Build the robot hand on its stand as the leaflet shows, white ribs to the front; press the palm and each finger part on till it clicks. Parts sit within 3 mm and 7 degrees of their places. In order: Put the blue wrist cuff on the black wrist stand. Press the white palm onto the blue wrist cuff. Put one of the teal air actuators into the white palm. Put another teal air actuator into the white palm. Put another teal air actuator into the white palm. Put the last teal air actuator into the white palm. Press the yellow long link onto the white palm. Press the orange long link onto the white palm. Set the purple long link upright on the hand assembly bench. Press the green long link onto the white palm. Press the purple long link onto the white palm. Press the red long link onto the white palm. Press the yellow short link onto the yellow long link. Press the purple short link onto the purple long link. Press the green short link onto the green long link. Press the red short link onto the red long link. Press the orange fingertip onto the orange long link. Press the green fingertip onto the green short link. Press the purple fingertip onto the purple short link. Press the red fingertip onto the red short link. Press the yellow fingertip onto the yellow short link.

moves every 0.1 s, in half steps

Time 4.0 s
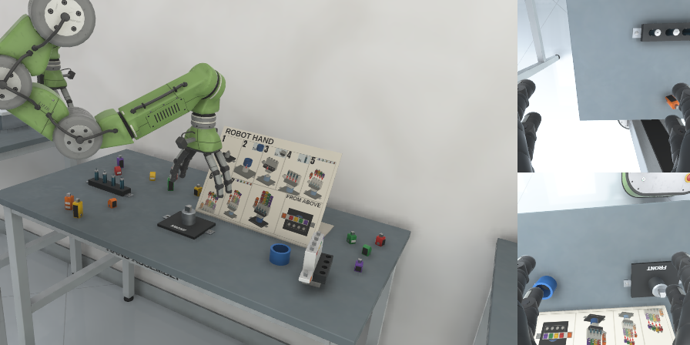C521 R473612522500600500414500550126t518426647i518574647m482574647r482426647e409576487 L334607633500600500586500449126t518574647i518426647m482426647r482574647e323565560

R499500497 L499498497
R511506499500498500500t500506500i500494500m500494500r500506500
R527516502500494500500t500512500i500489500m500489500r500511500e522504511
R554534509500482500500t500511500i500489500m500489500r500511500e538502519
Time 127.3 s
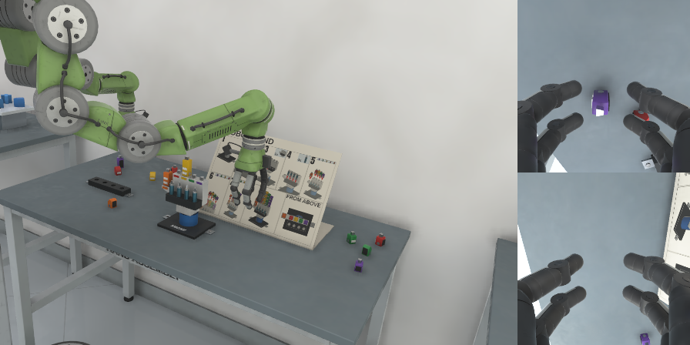C521 R504628537500600500547500588038t519473646i518527647m482527646r482473647e437580502 L381649685500600500561500421043t518530647i518471647m482471646r482529646e359567613

L486534491500502500500
L486548491
L492548498
L497542497
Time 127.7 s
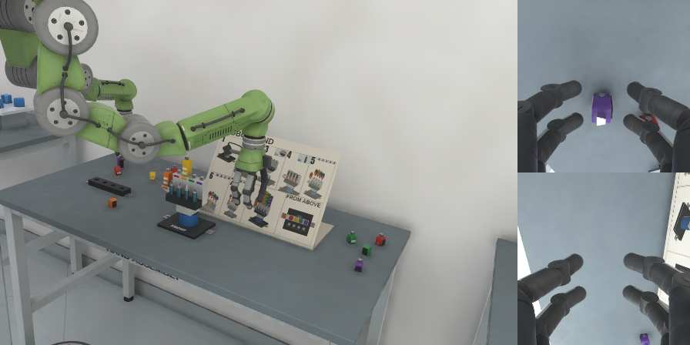C521 R504628537500600500547500588038t519473646i518527647m482527646r482473647e437580502 L379658684500600500561500421043t518530647i518471647m482471646r482529646e358571613

L499528497
L499512497
hold
hold
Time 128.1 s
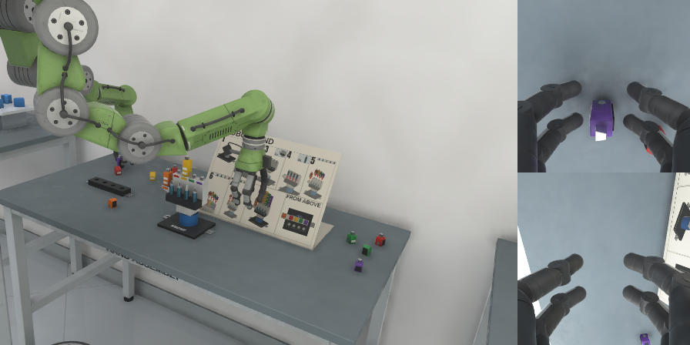C521 R504628537500600500547500588038t519473646i518527647m482527646r482473647e437580502 L379662684500600500561500421043t518530647i518471647m482471646r482529646e359572614

hold
Lm500509500r500491500
Lm500517497r500484498
Lm500521494r500479494
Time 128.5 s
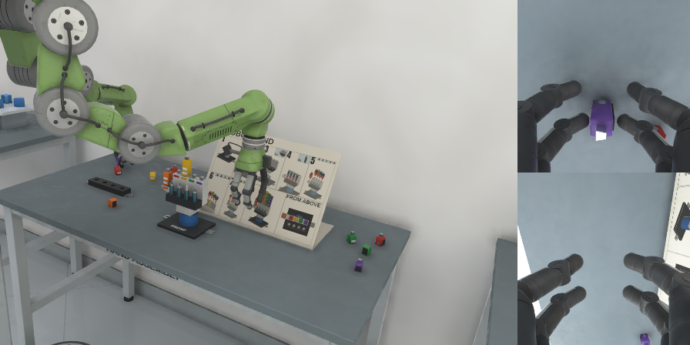C521 R504628537500600500547500588038t519473646i518527647m482527646r482473647e437580502 L379662684500600500561500421043t518530647i518471647m482481646r482520646e359572614

Lm500520492r500480492
Lm500520492r500480492
Lm500520492r500480492
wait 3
L501480496e500504494
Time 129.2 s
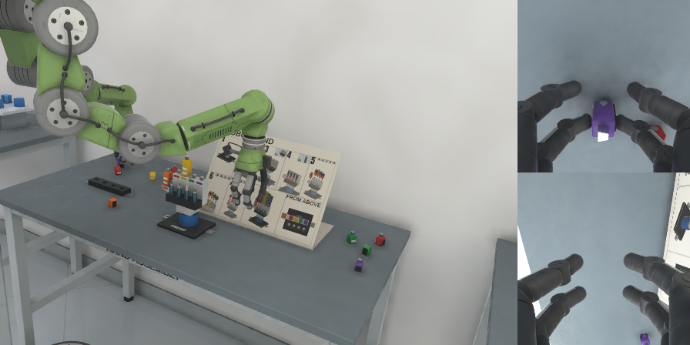C521 R504628537500600500547500588038t519473646i518527647m482527646r482473647e437580502 L379662684500600500561500421043t518530647i518471647m482482645r482518645e359572614

L507460492500506500500
L525444475500520500500
L546436454500538500500
L564438439500560500500
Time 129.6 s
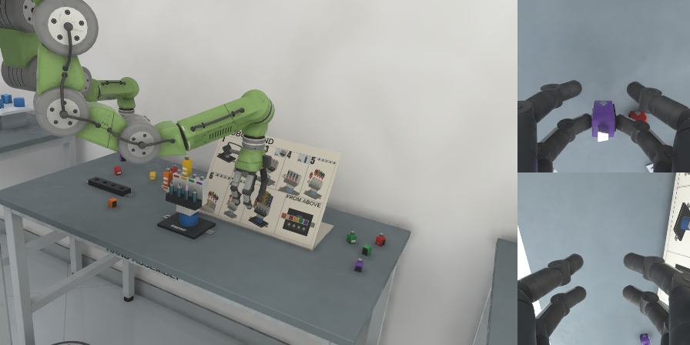C521 R504628537500600500547500588038t519473646i518527647m482527646r482473647e437580502 L383652679500600501549501413043t518530647i518471647m482482645r482518645e359572607

L573444431499578502500
L576452428497590501500
L577456426497594501500
L577458426497594501500
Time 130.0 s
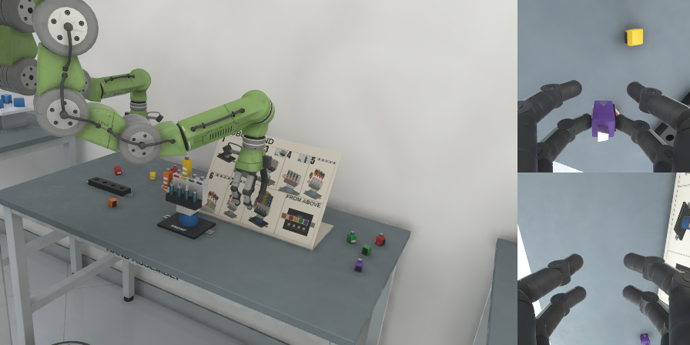C521 R504628537500600500547500588038t519473646i518527647m482527646r482473647e437580502 L399642665499600501492501400043t518530647i518471647m482482645r482518645e362572597

L575458425497594501500
L575460425498594499500
L573460423498594499500
L572460420497596501500
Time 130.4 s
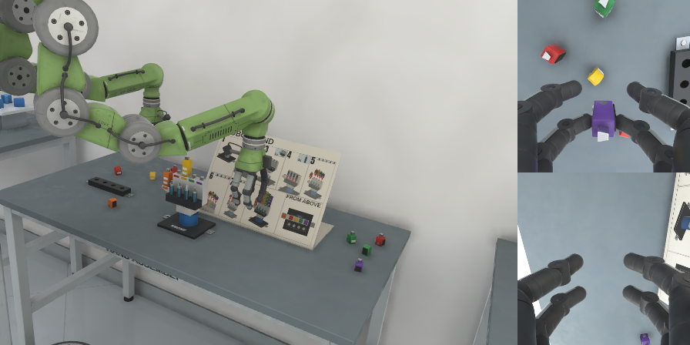C521 R504628537500600500547500588038t519473646i518527647m482527646r482473647e437580502 L414634650500600502432501426043t518530647i518471647m482482645r482518645e365571589

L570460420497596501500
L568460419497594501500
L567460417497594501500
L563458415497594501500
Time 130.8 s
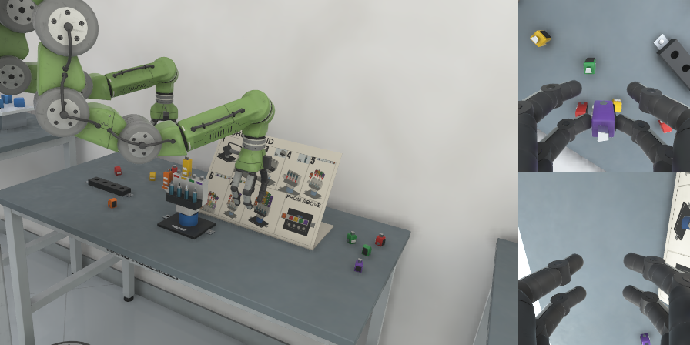C521 R504628537500600500547500588038t519473646i518527647m482527646r482473647e437580502 L428625634499600502401499484043t518530647i518471647m482482645r482518645e369569584

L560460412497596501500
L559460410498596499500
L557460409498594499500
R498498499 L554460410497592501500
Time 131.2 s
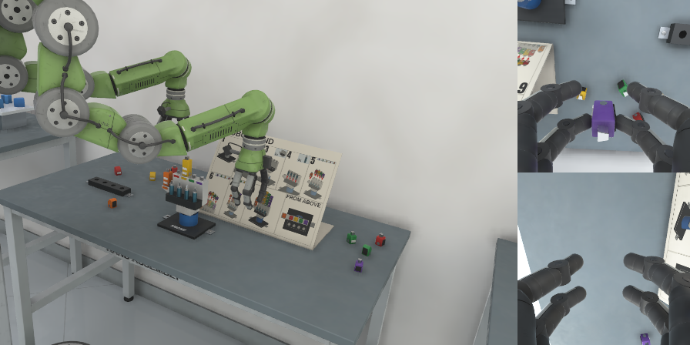C521 R504628537500600500547500588038t519473646i518527647m482527646r482473647e437580502 L440617616500600502413499549043t518530647i518471647m482482645r482518645e373567579

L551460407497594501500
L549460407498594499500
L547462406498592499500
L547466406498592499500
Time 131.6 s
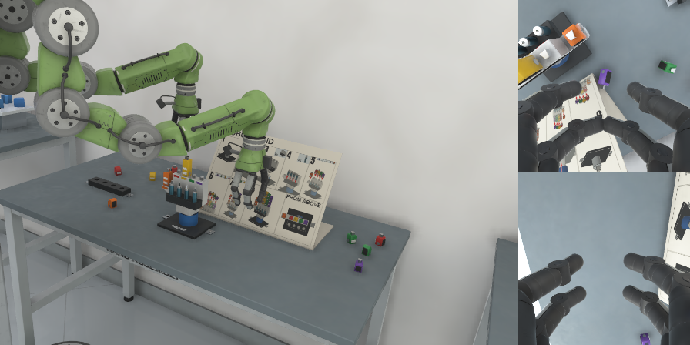C521 R504628537500600500547500588038t519473646i518527647m482527646r482473647e437580502 L451609597500600501462499592043t518529647i518471647m482494641r482506640e379564574

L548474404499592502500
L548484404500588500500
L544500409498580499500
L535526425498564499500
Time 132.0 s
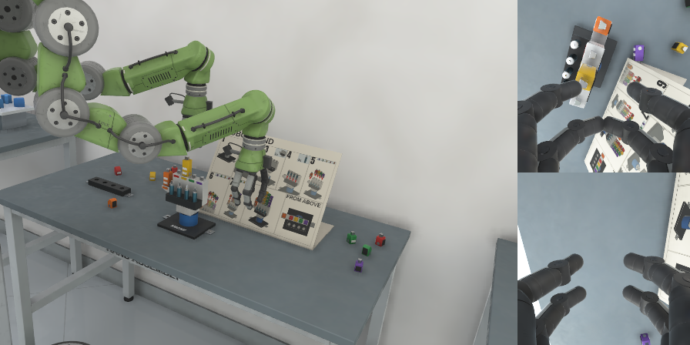C521 R504628537500600500547500588038t519473646i518527647m482527646r482473647e437580502 L461606578500600501523499597043t518529647i518471647m482494641r482506640e387563568

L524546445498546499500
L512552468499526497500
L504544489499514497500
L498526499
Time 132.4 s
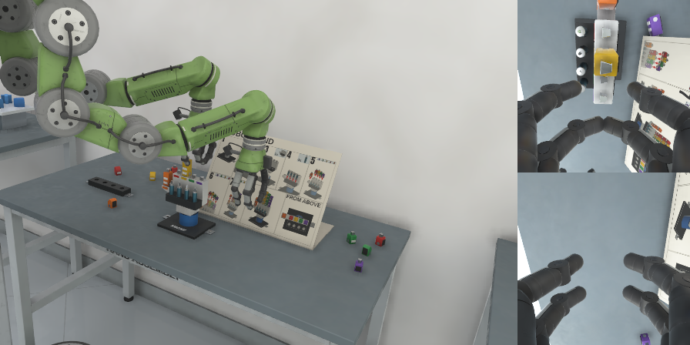C521 R504628537500600500547500588038t519473646i518527647m482527646r482473647e437580502 L465616570500600501546500589043t518529647i518471647m482494641r482506640e390569565

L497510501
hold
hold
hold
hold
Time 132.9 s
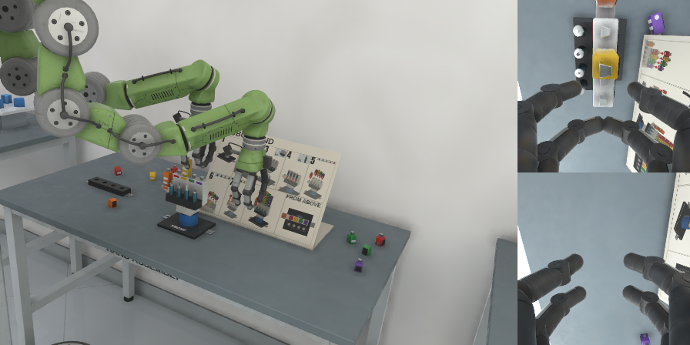C521 R504628537500600500547500588038t519473646i518527647m482527646r482473647e437580502 L465617570500600500546499589043t518529647i518471647m482494641r482506640e389570565

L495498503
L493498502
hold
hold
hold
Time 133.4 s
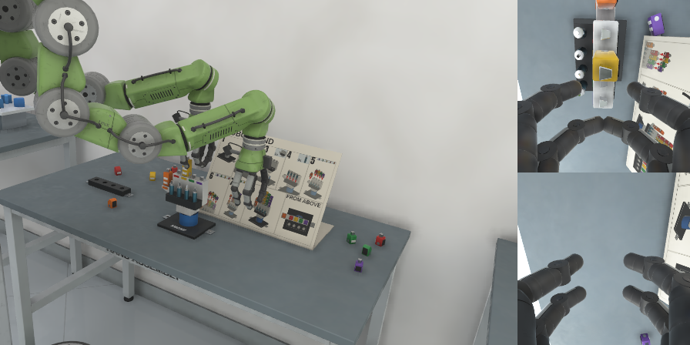C521 R504628537500600500547500588038t519473646i518527647m482527646r482473647e437580502 L465617570500600500546500589043t518529647i518471647m482494641r482506640e389570565

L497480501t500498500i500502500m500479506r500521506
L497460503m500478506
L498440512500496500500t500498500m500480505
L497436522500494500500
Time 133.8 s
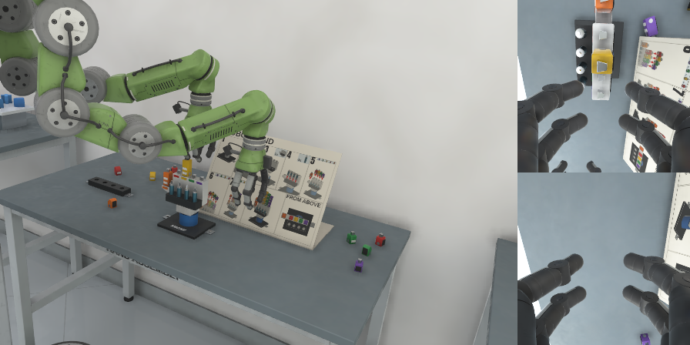C521 R504628537500600500547500588038t519473646i518527647m482527646r482473647e437580502 L465609571500600500545499590039t518527647i518472647m482475646r482525646e390566565

L498458544500494500500
L496498564500492500500
L492544584499490502500
L487574592500488500500
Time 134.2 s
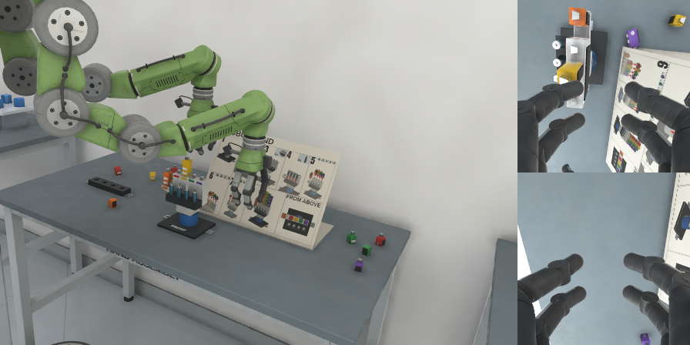C521 R504628537500600500547500588038t519473646i518527647m482527646r482473647e437580502 L464611585499600500539500592039t518527647i518473647m482473646r482527646e391565570

L470592593500486500500
L449596585503484499500
L428598571503484499500
L418596558503486499500
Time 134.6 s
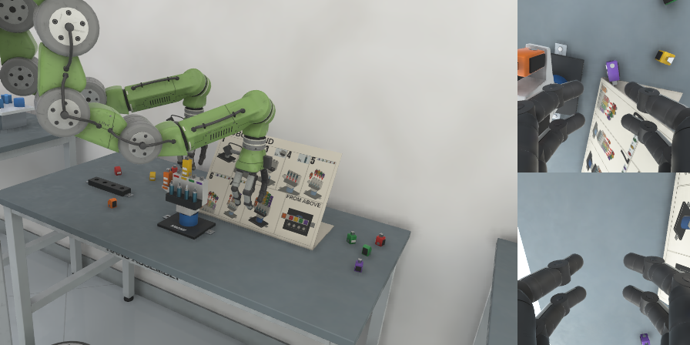C521 R504628537500600500547500588038t519473646i518527647m482527646r482473647e437580502 L454631601499600500529500596039t518527647i518473647m482473646r482527646e384576576

L422600546501488498500
L438600535500490500500
L464592520500494500500
L487578508
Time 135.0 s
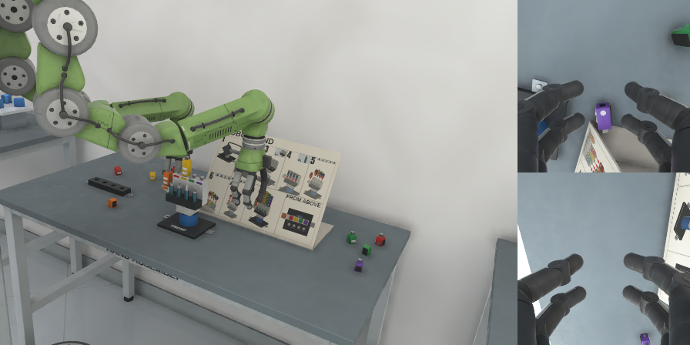C521 R504628537500600500547500588038t519473646i518527647m482527646r482473647e437580502 L443650608499600499523501597038t518527647i518473647m482473646r482527646e374585576

L497560501503498499500
L499544497
L499524497
hold
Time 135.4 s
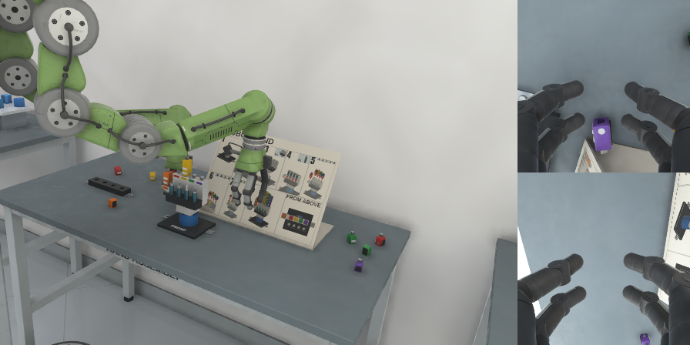C521 R504628537500600500547500588038t519473646i518527647m482527646r482473647e437580502 L444659608500600500522500597039t518527647i518473647m482473646r482527646e374588576

hold
hold
L508506496
L517514493500498500500
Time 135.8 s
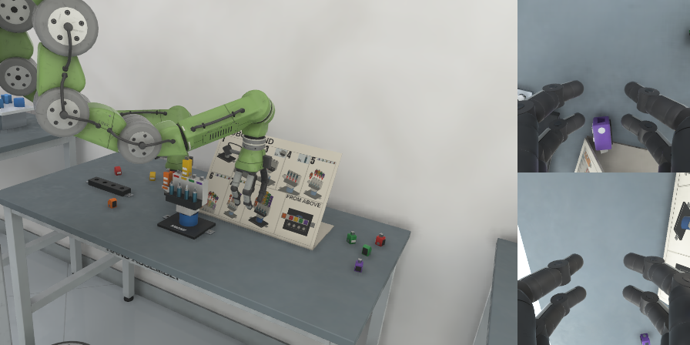C521 R504628537500600500547500588038t519473646i518527647m482527646r482473647e437580502 L445659607500600500522500597039t518527647i518473647m482473646r482527646e374588576

L521518492
L523516493500498500500
L522518490
L520516490
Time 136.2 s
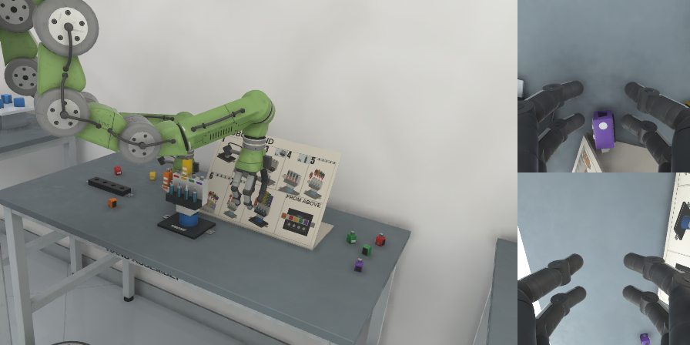C521 R504628537500600500547500588038t519473646i518527647m482527646r482473647e437580502 L450664606499600500521500598039t518527647i518473647m482473646r482527646e379587577

L517514493
L515512494
L508506496
hold
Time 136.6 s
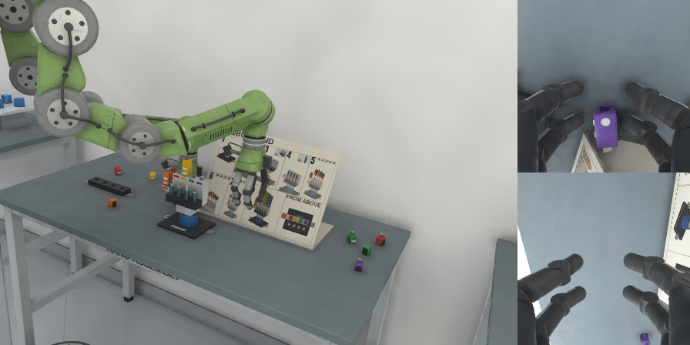C521 R504628537500600500547500588038t519473646i518527647m482527646r482473647e437580502 L452666605499600500521500598039t518527647i518473647m482473646r482527646e382586577

L498498499
hold
Lm500509500r500491500
Lm500518496r500482496
Lm500518496r500482496
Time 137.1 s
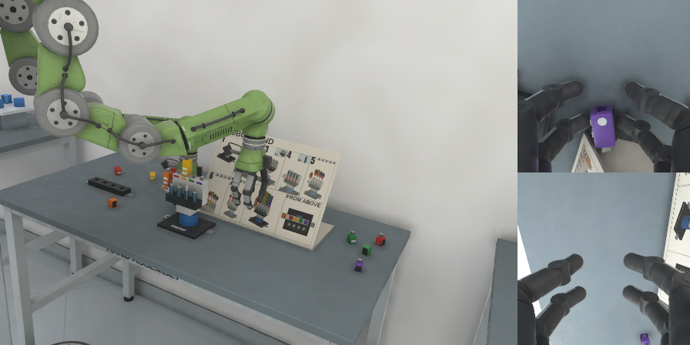C521 R504628537500600500547500588038t519473646i518527647m482527646r482473647e437580502 L452666605499600500521500598039t518527647i518473647m482481646r482519646e382586577

Lm500518495r500482494
Lm500519492r500480492
Lm500519492
hold
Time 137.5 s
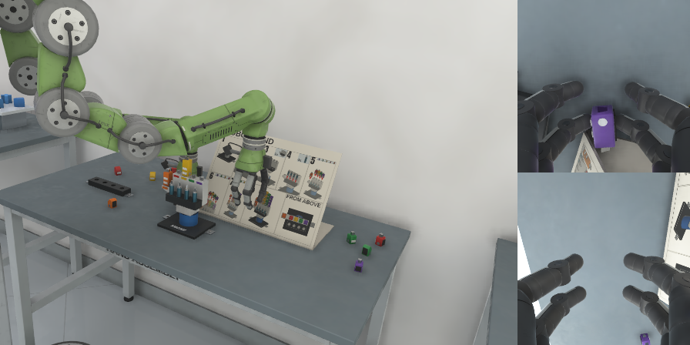C521 R504628537500600500547500588038t519473646i518527647m482527646r482473647e437580502 L452666605499600500521500598039t518527647i518473647m482482646r482518646e382586577

hold
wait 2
L486488504
L474478508
L465472510
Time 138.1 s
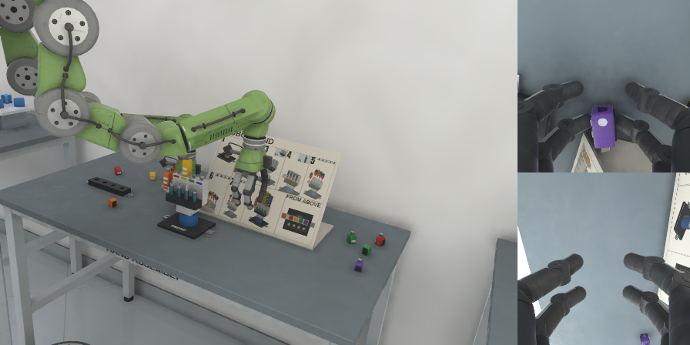C521 R504628537500600500547500588038t519473646i518527647m482527646r482473647e437580502 L450664606499600500521500598039t518527647i518473647m482482646r482518646e380587577

L465470510
L468474508
L475478507
L484488503
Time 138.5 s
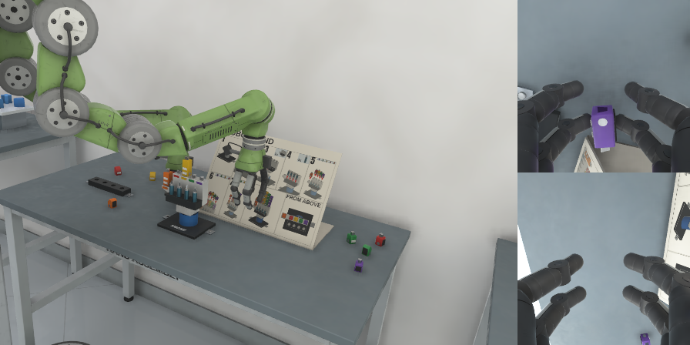C521 R504628537500600500547500588038t519473646i518527647m482527646r482473647e437580502 L444658607500600500521500598039t518527647i518473647m482482646r482518646e374588576

hold
hold
hold
hold
hold
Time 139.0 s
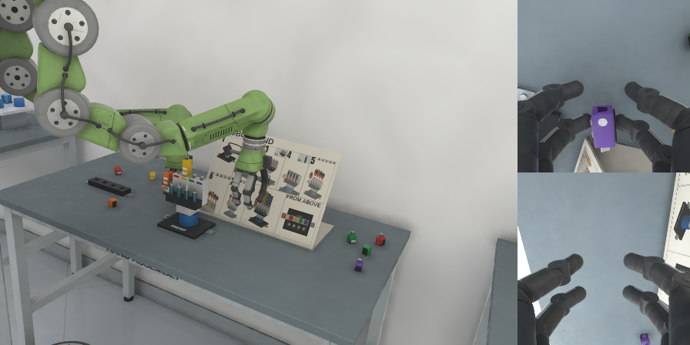C521 R504628537500600500547500588038t519473646i518527647m482527646r482473647e437580502 L444658608499600500521500598039t518527647i518473647m482482646r482518646e374588576

L497478501
L497456501500498500500
L496436499500490500500
L491434495500478500500
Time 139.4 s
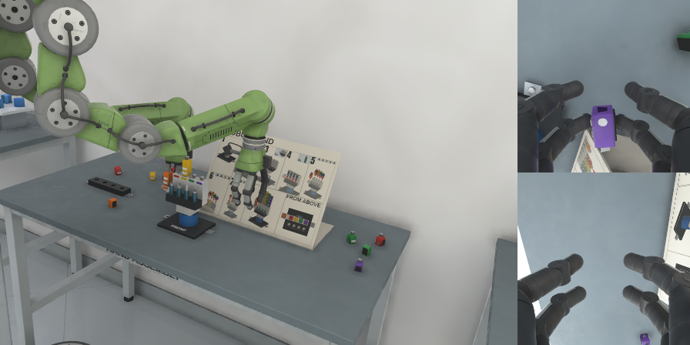C521 R504628537500600500547500588038t519473646i518527647m482527646r482473647e437580502 L443651608500600500518500598039t518527647i518473647m482482646r482518646e373586576

L479446487498454499500
L464466480498430499500e471494486
L452486472497412501500e458502480
L445500468499406502500
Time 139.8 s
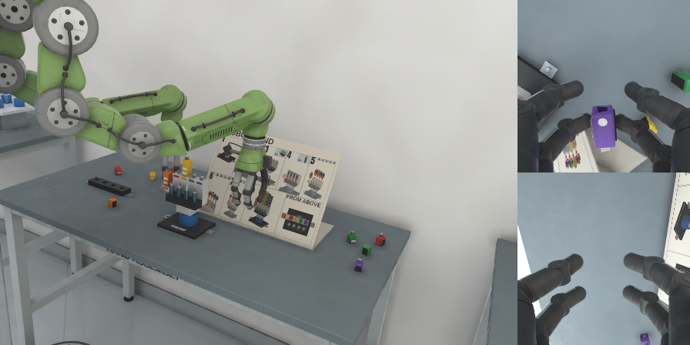C521 R504628537500600500547500588038t519473646i518527647m482527646r482473647e437580502 L437643604500600500474500597039t518527647i518473647m482482646r482518646e367584573

L443508467497402501500
L443510467497402501500
L443510467497402501500
L446512466500402500500
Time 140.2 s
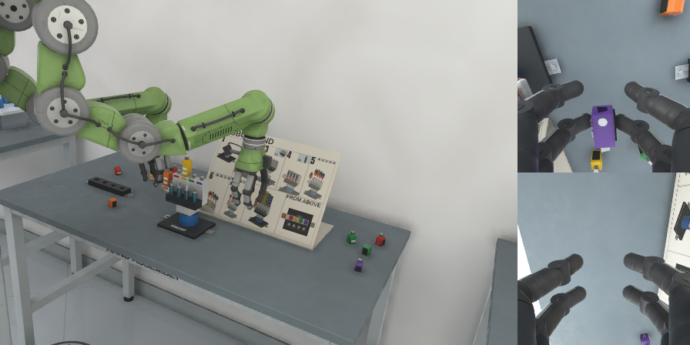C521 R504628537500600500547500588038t519473646i518527647m482527646r482473647e437580502 L426644597500600499419501558039t518527647i518473647m482482646r482518646e355584567

L451522469500406500500
L461532477498416499500
L475546486497440501500
L487558494499464502500
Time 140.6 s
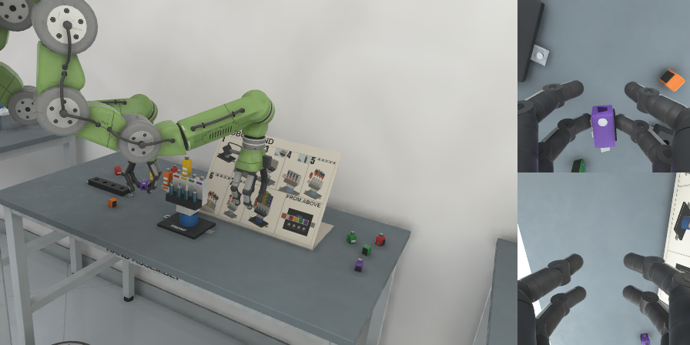C521 R504628537500600500547500588038t519473646i518527647m482527646r482473647e437580502 L418651592500600499400501504039t518527647i518473647m482482646r482518646e347584564

L496558499500484500500
L498548499
L498526499
hold
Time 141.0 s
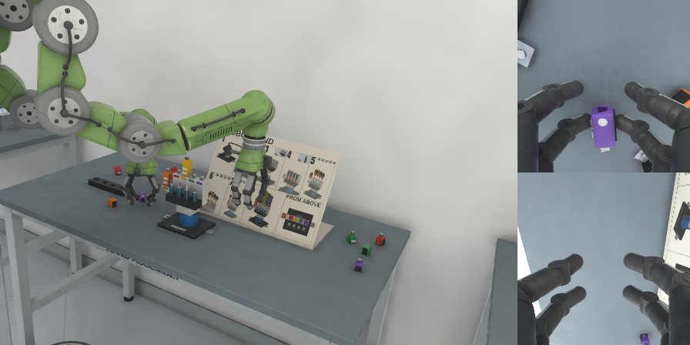C521 R504628537500600500547500588038t519473646i518527647m482527646r482473647e437580502 L418661592500600499400500496039t518527647i518473647m482482646r482518646e347586564

hold
hold
hold
L498500499
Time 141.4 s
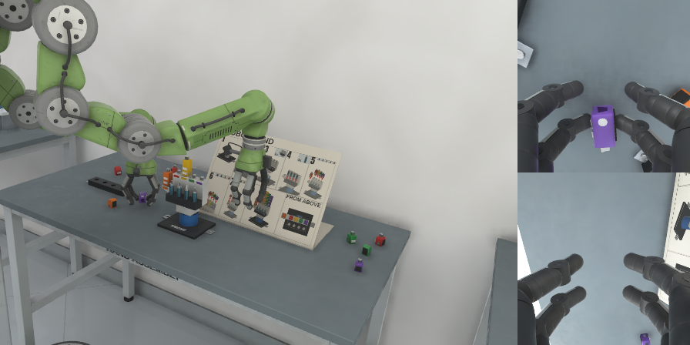C521 R504628537500600500547500588038t519473646i518527647m482527646r482473647e437580502 L418661592500600499400500497039t518527647i518473647m482482646r482518646e347586564

L498504499
L498512499496500501500
L500516500
L500516500
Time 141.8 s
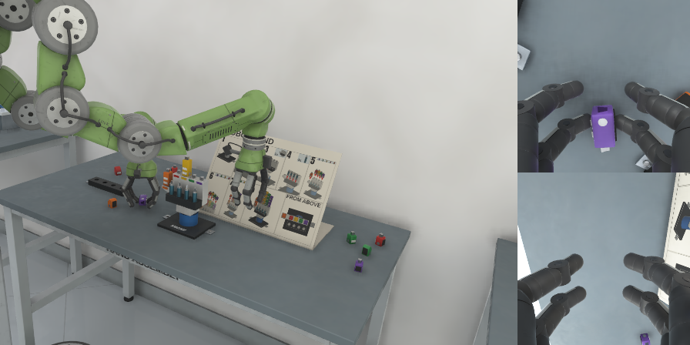C521 R504628537500600500547500588038t519473646i518527647m482527646r482473647e437580502 L418663592500600497400500496039t518527647i518473647m482482646r482518646e348587564

L498514499
L498510499
L498506499
L498506499
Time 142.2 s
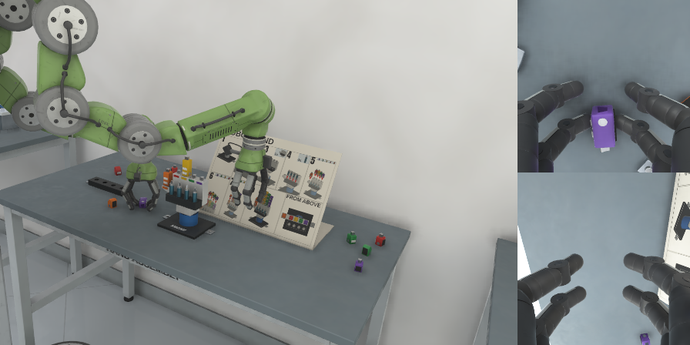C521 R504628537500600500547500588038t519473646i518527647m482527646r482473647e437580502 L418666592500600497400500496039t518527647i518473647m482482646r482518646e348587564

hold
L498502499
hold
hold
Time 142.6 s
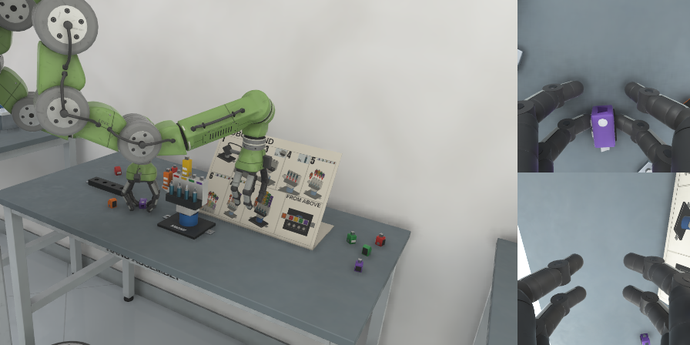C521 R504628537500600500547500588038t519473646i518527647m482527646r482473647e437580502 L418666592500600497400500497039t518527647i518473647m482482646r482518646e348588564

hold
hold
hold
L499500497
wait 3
Lm500487500r500513500
Lm500488499r500512499
Lr500511498
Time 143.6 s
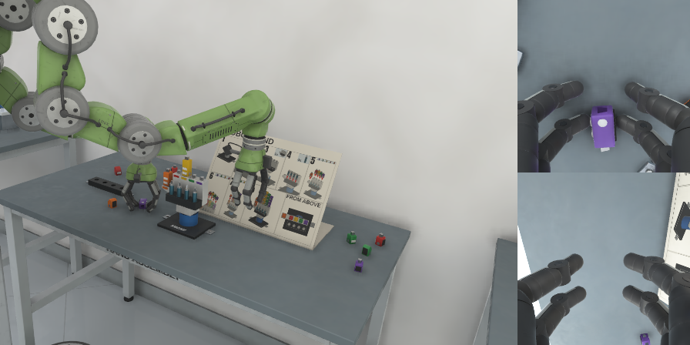C521 R504628537500600500547500588038t519473646i518527647m482527646r482473647e437580502 L418666592500600497400500497039t518527647i518473647m482476645r482524645e348588564

Lm500488500r500512500
Lm500495501r500505501
Lm500498502r500502502
Lr500498501
Lm500502501r500498501
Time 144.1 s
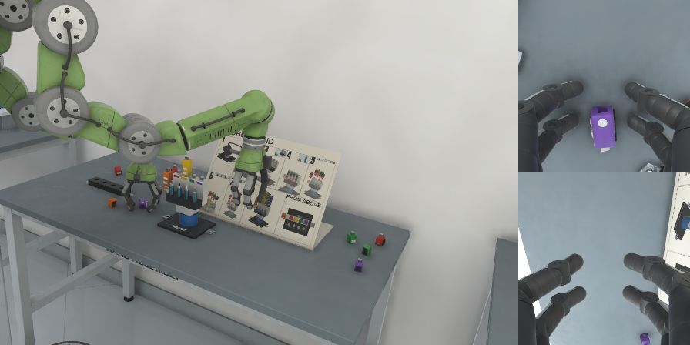C521 R504628537500600500547500588038t519473646i518527647m482527646r482473647e437580502 L418666592500600497400500497039t518527647i518473647m482468646r482532646e348588564

hold
Lm500502500
Lm500501500
hold
L498496499r500499500
L498480499
L498460499
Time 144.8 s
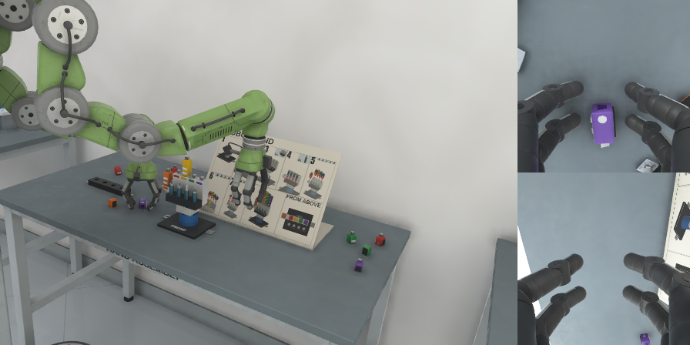C521 R504628537500600500547500588038t519473646i518527647m482527646r482473647e437580502 L418664592500600497400500497039t518527647i518473647m482469647r482531647e348587564

L498448499
L498444499
L498450499
L500458500
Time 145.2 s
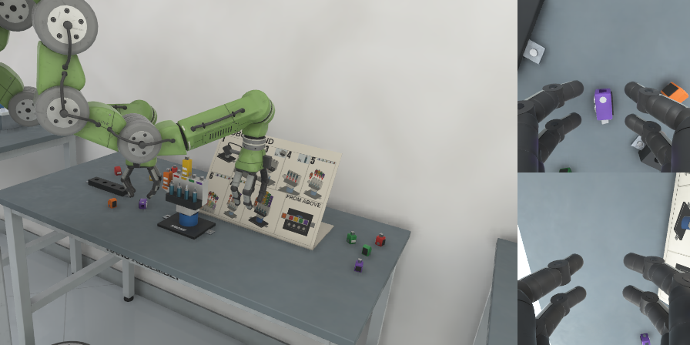C521 R504628537500600500547500588038t519473646i518527647m482527646r482473647e437580502 L418653592500600497400500497039t518527647i518473647m482469647r482531647e347584564

L498476499
hold
hold
hold
L498488499497500501500t500502500i500498500m500502500r500498500
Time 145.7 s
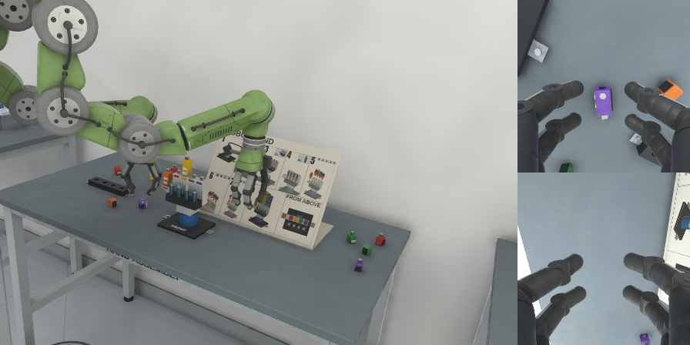C521 R504628537500600500547500588038t519473646i518527647m482527646r482473647e437580502 L418651592500600497400500496039t518527647i518473647m482469647r482531647e347583564

L497478501492500499500
L498478506473498498500
L496484511452494499500
L498486520434492497500
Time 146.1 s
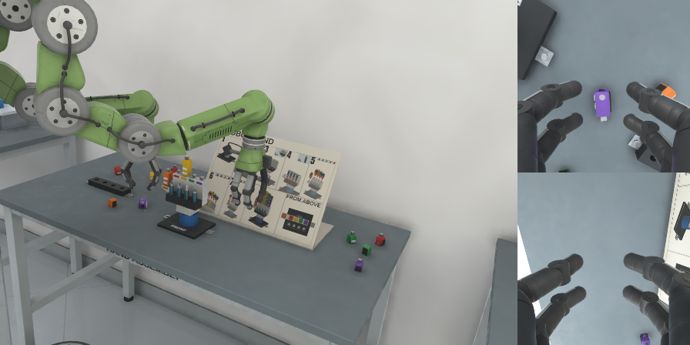C521 R504628537500600500547500588038t519473646i518527647m482527646r482473647e437580502 L418647592501598479400500495042t518529647i518471647m482471647r482529647e351581567

L498488527422492496500
L497490528418492492500e565480597
L495492528423492492500e560482606
L496504520439492493500
